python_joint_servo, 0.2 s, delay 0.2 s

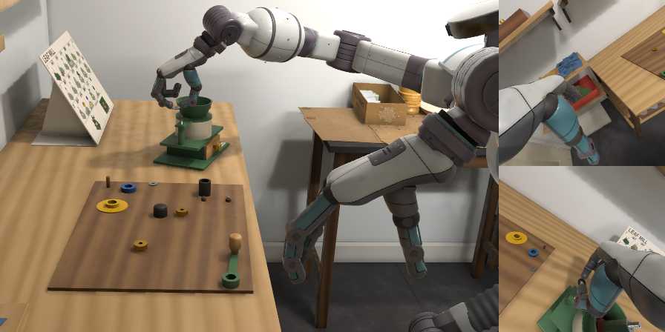R joints 124 65 -76 98 70 -71 35, 830 -399 170, 1 0 -100, 100 0 1, 5, tips 24 39 134, 27 74 136, 9 54 89. L joints 37 75 43 112 81 -100 12, 546 602 290, 0 0 -100, -100 0 0, 119, tips 21 13 152, 30 -130 154, 6 -130 154. Torso joints 287. Base. Camera 714 1248 665, -5 -93 -37, -100 4 5
right.servo_j([2.171, 1.130, -1.333, 1.719, 1.223, -1.240, 0.610])
right.gripper.move(0.005)
right.move_thumb(0.024, 0.039, 0.134)
right.move_index(0.027, 0.074, 0.136)
right.move_middle(0.009, 0.054, 0.089)
left.servo_j([0.638, 1.310, 0.749, 1.962, 1.414, -1.739, 0.212])
left.gripper.move(0.119)
left.move_thumb(0.021, 0.013, 0.152)
left.move_index(0.030, -0.130, 0.154)
left.move_middle(0.006, -0.130, 0.154)
torso.move(0.287)
base.move(0.000, 0.000, 0.000)

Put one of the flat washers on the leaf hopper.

right.servo_j([2.146, 1.171, -1.330, 1.736, 1.242, -1.215, 0.577])
right.gripper.move(0.001)
right.move_thumb(0.024, 0.041, 0.133)
right.move_index(0.027, 0.071, 0.135)
left.servo_j([0.638, 1.310, 0.750, 1.964, 1.413, -1.742, 0.212])
